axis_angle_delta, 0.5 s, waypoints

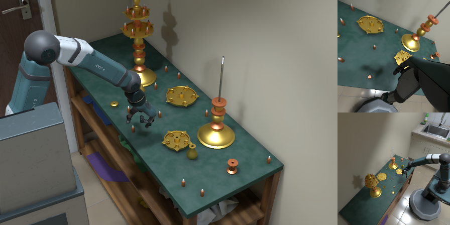R 156 -433 102, 25 34 -91, -27 -88 -40, 41, tips 15 8 124, 15 85 126, 6 43 74. Base. Camera -1067 12 1253, 69 -32 -65, -42 -91 0

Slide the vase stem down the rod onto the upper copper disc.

position: 0.1 0.0 0.0; rotation: 0.07 0.97 0.22 0.1; thumb: 0.0 0.0 0.0; index: 0.0 0.0 0.0; middle: 0.0 0.0 0.0
base: 0.0 0.0 -7.4
